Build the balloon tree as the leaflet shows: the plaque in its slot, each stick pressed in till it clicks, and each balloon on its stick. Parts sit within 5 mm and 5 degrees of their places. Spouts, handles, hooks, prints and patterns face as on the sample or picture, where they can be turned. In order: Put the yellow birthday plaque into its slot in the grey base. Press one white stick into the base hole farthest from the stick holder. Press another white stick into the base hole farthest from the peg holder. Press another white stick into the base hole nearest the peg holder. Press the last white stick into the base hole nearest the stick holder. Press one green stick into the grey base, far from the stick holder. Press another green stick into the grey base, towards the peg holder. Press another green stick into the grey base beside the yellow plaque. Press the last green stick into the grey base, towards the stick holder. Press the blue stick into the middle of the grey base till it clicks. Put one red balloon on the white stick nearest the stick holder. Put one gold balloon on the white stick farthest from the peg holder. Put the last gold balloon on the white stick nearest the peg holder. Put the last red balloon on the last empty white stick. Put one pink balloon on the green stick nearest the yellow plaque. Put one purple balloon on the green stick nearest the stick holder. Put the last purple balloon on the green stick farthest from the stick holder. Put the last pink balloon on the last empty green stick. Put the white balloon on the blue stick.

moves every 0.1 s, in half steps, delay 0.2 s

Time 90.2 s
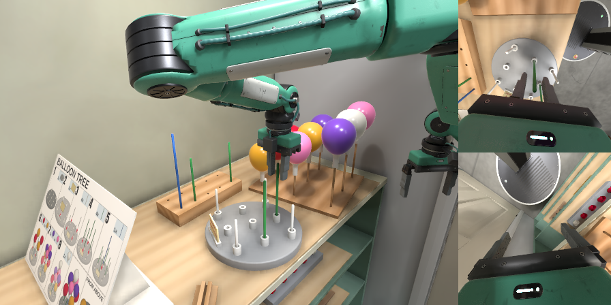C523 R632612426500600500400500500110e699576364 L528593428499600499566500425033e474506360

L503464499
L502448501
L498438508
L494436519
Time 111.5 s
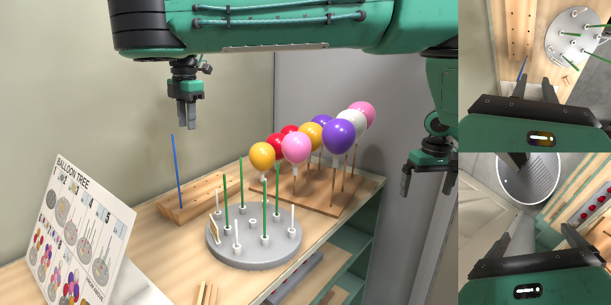C523 R632612426500600500400500500110e699577364 L462559444497600497566499425033e473493353

L476502502504500498500
L490502501
L497502501
hold
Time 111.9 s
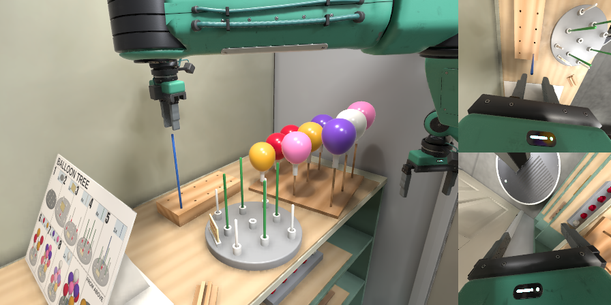C523 R632612426500600500400500500110e699577364 L455559445500600500566499425033e473493354

hold
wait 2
L504506500
L503516502
L503532502
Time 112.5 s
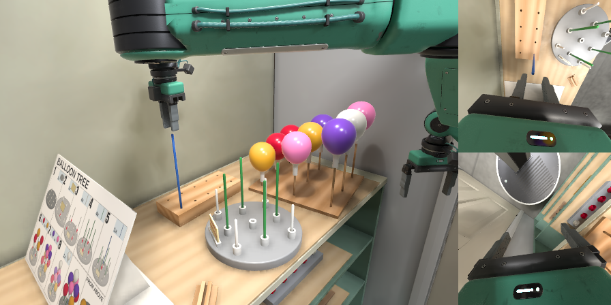C523 R632612426500600500400500500110e699577364 L455560445500600500566500425033e473494354

L505546503
L505548503
L504544500
L503532499
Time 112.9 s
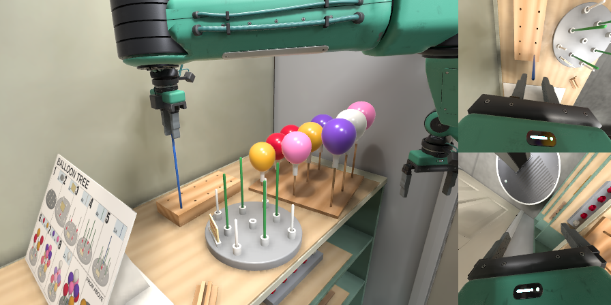C523 R632612426500600500400500500110e699577364 L455568446500600499566500425033e473497356

L504518498
L503506499
hold
hold
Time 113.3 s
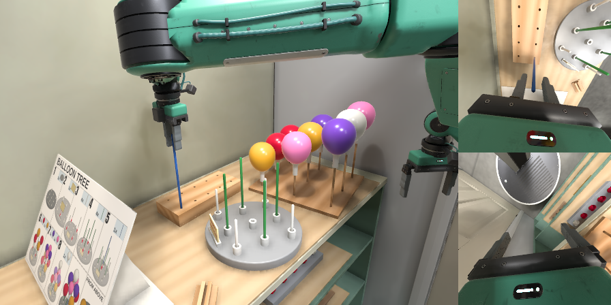C523 R632612426500600500400500500110e699577364 L455575446500600500566500425033e474499357

L503496499500500500467
hold
hold
hold
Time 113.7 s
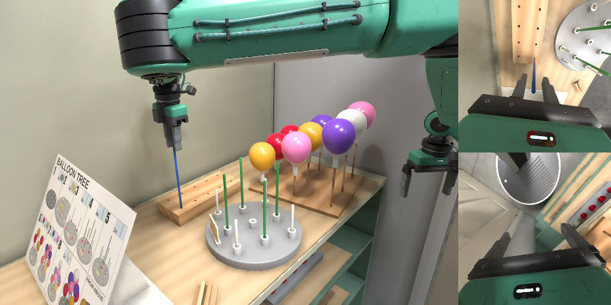C523 R632612426500600500400500500110e699577364 L455575446500600500566500425020e474499357

hold
hold
L503492499
L503484499
L505470499
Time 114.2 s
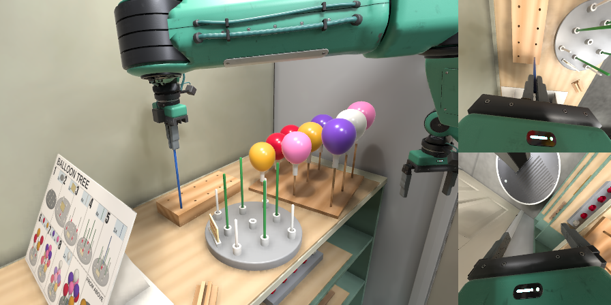C523 R632612426500600500400500500110e699577364 L455575446500600499566499425006e474499357

L505458499
L503444499
L505436499
Re497502501 L516432496e500474488
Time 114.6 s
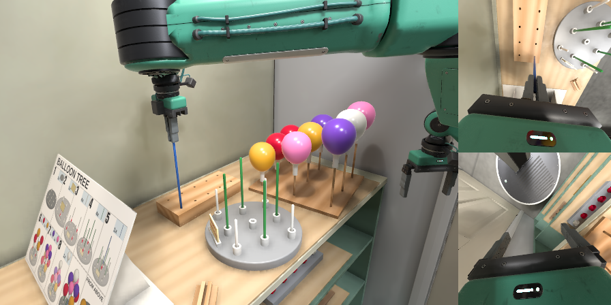C523 R632612426500600500400500500110e699577364 L455566446500600500566500425006e473496355

L527434490
L539434483
L555438476501500498500
L570442471
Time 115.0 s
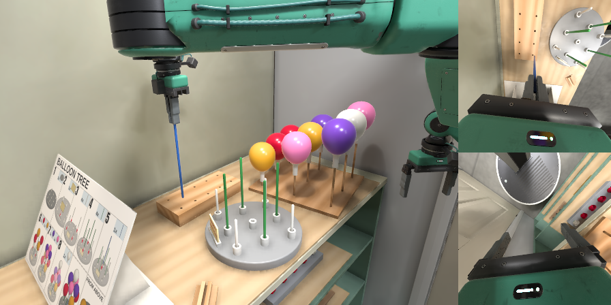C523 R632613426500600500400500500110e699577364 L462550443500600500566500425006e473491351

L577448466
L582460466
L584472465
L583492467
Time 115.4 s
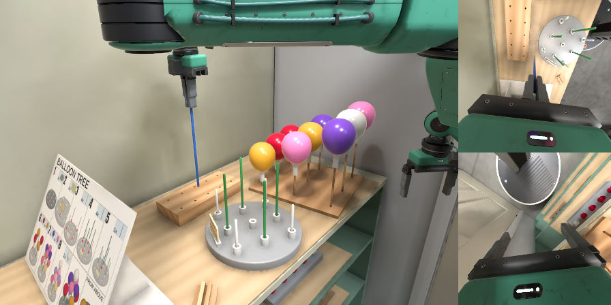C523 R632612426500600500400500500110e699577364 L476541437500600501566500425006e474489343

L581514468501500498500e504498477
L576538468
L573554468
L570562471
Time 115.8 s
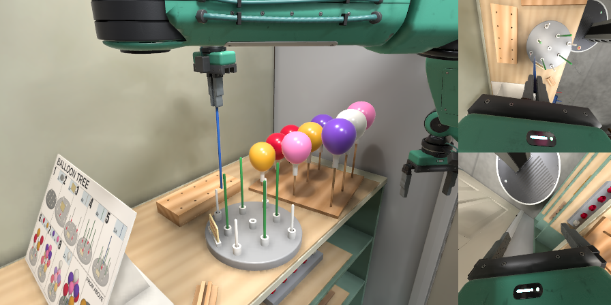C523 R632612426500600500400500500110e699577364 L493544429500600501566500425006e475489338

L563562474
L553554480
L544542484
L530528487
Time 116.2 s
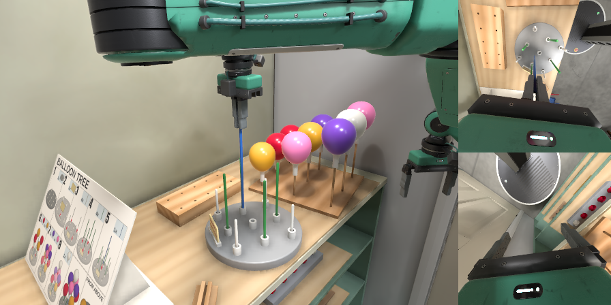C523 R632612426500600500400500500110e699577364 L506558424501600501566500425006e475493336

L518516492
L509506496
L505500499
hold
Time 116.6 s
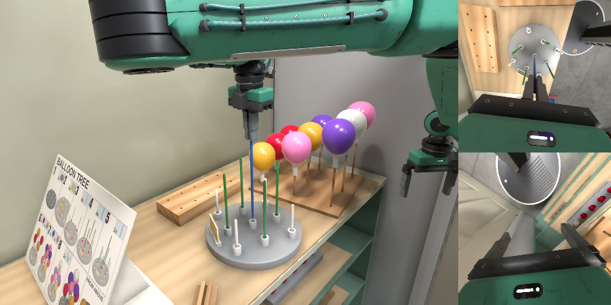C523 R632612426500600500400500500110e699577364 L510562422501600501566500425006e475495336

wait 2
L503500499
L503506499
L503510499
L502508501
L503508499
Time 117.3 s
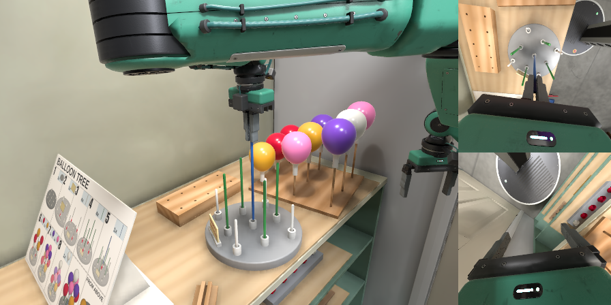C523 R632612426500600500400500500110e699577364 L510564422501600501566500425006e475495336

L503510499
L503510499
L504510498
L504508498
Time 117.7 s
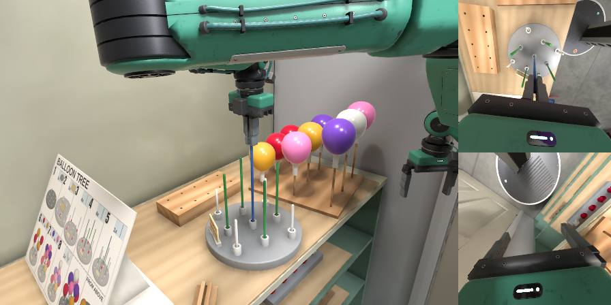C523 R632612426500600500400500500110e699577364 L510566422501600501566500425006e475496337

L503508499
L503510499
L503510499
L503510499
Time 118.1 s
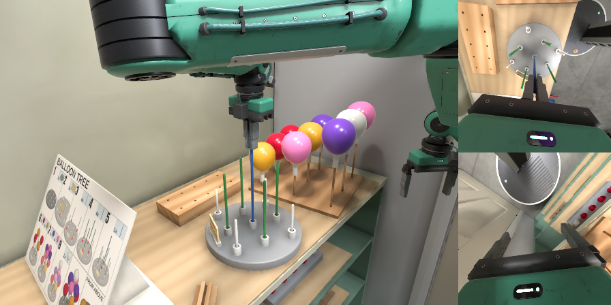C523 R632612426500600500400500500110e699577364 L510569422501600501566500425006e475496337

L504510498
L503512499
L503518499
L502500501
